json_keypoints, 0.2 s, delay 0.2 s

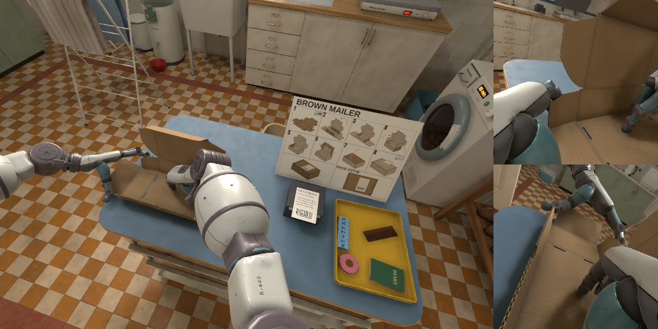R 785 -6 21, -1 0 -100, 25 97 0, 66, tips 22 -1 153, 22 117 155, 8 54 93. L 778 196 25, -14 -71 -69, -97 22 -3, 119, tips 21 45 130, 30 -160 130, 5 -160 131. Base. Camera 443 -298 730, 60 14 -79, 28 -96 5
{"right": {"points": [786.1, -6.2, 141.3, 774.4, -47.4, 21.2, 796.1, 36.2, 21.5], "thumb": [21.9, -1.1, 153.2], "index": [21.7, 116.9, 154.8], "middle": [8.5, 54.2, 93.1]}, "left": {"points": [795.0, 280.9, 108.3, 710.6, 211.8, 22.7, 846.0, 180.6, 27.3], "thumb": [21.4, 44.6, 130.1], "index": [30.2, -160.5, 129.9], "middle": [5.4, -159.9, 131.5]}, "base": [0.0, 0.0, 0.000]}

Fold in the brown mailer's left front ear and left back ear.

{"right": {"points": [785.6, -6.7, 127.3, 775.9, -41.4, 7.4, 793.8, 27.8, 7.2], "thumb": [20.8, 4.6, 154.3], "index": [21.7, 112.7, 155.7], "middle": [8.5, 54.2, 92.2]}, "left": {"points": [770.8, 268.5, 105.7, 702.9, 183.2, 20.1, 841.4, 176.9, 29.2], "index": [30.1, -159.5, 130.9], "middle": [5.5, -160.5, 132.1]}, "base": [-0.1, 0.0, 0.000]}
